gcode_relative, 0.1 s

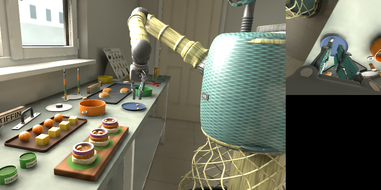R 497 -116 89, 0 -36 -93, 100 -5 1, 17. Camera 640 855 331, -17 -95 -24, -99 16 5

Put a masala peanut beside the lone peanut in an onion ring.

G91 G1 X-3.3 Y-7.0 Z-10.1 A0.1 B0.1 C0.2 S17.0
